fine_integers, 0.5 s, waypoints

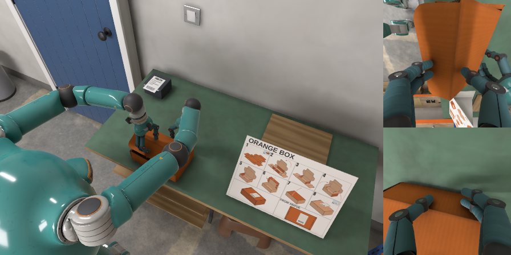R 593 -132 62, -17 19 -97, 18 -96 -22, 53, tips 0 -36 146, 12 35 146, -12 34 147. L 441 -92 183, 3 -20 -98, 100 2 2, 53, tips 0 35 145, 12 -35 147, -12 -35 147. Base. Camera -48 -593 1161, 53 32 -79, 53 -85 1
59266,-13225,6162,-29060,-2942,2212,5290,0,-3554,14560,1152,3454,14642,-1151,3439,14668,44065,-9213,18268,20846,21268,-1824,5324,0,3539,14521,1152,-3513,14665,-1151,-3477,14669,0,0,0

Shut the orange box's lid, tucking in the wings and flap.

58820,-13180,5863,-29040,-2937,2224,5305,0,-3527,14566,1151,3454,14716,-1152,3492,14681,44658,-9203,16746,19579,19360,1355,5290,0,3562,14525,1152,-3372,14666,-1151,-3493,14690,-3,-22,1
